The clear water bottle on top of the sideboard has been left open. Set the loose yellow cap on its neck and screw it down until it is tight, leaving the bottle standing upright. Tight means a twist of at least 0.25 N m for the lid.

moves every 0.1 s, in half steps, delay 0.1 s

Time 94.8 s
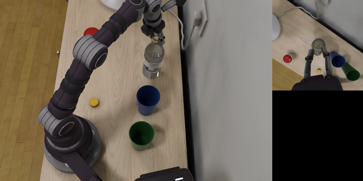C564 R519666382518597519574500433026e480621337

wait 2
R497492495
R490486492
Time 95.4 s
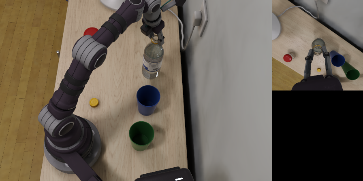C564 R517665380517597520574500433026e478619336

R455494463
R457500464
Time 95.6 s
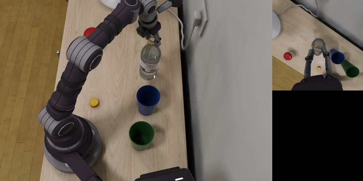C564 R514665378517597520574500433026e476616332

R467506474
R481510483
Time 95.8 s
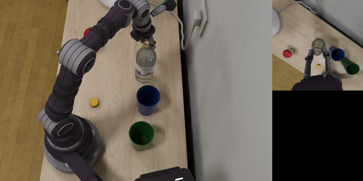C564 R511665375517597520574500433026e474613329

R491510494
hold
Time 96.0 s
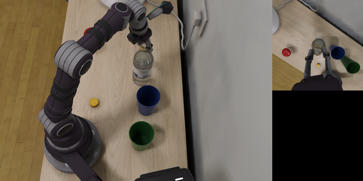C564 R510666374517597519574500433026e473613328

hold
hold
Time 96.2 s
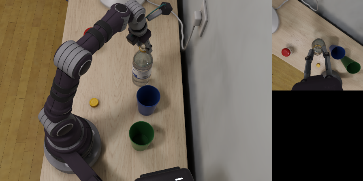C564 R510666375517597519574500433026e473613328

R500502500500500500524
hold
